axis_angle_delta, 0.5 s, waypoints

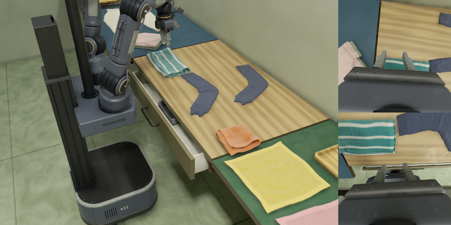R 385 -22 349, 0 0 -100, 4 -100 0, 45. L 534 187 337, 55 0 -84, 0 -100 0, 45. Base. Camera -198 -1465 1032, 31 75 -59, 92 -40 -4

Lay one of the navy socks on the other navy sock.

right position: 0.0 0.1 0.0; rotation: -0.31 -0.18 0.93 0.2
left position: 0.0 0.1 0.0; rotation: 0.32 -0.13 -0.94 0.1
base: 0.1 -3.4 -0.1
